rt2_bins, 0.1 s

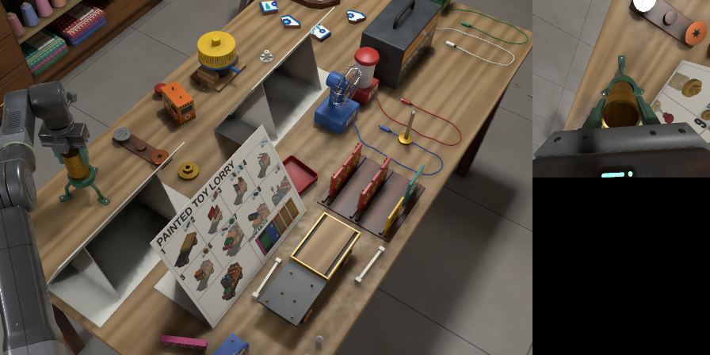R 705 321 145, -1 0 -100, 25 -97 -1, 54. Base. Camera -80 -440 1379, 57 17 -80, 29 -96 0

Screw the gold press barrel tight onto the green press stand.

0 128 128 128 128 128 128 149 128 128 128
